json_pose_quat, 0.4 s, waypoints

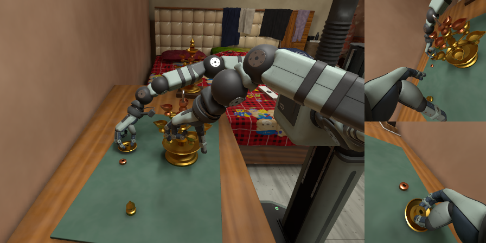R 699 -23 28, -11 23 -97, 92 40 -1, 19, tips 13 23 104, 20 54 105, 6 55 105, -8 34 52. L 483 221 213, 0 0 -100, -83 56 0, 81, tips 12 10 103, 20 -89 104, 5 -90 105, -8 -34 55. Base. Camera 508 693 547, -2 -87 -50, -100 1 2
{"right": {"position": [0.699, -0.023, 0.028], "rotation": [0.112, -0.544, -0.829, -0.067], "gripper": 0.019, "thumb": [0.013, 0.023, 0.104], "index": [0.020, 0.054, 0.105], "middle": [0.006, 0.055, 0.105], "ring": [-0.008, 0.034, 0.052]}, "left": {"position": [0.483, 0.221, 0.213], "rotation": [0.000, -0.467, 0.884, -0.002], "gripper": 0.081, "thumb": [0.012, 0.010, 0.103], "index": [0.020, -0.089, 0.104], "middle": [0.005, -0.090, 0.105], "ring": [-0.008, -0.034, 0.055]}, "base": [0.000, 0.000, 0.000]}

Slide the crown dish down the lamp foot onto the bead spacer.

{"right": {"position": [0.697, -0.023, 0.045], "rotation": [0.114, -0.539, -0.832, -0.066], "gripper": 0.004, "thumb": [0.013, 0.031, 0.102], "index": [0.020, 0.051, 0.104], "middle": [0.005, 0.049, 0.103], "ring": [-0.008, 0.034, 0.049]}, "left": {"rotation": [-0.001, -0.470, 0.883, -0.001], "thumb": [0.012, 0.009, 0.103], "index": [0.019, -0.089, 0.104]}}
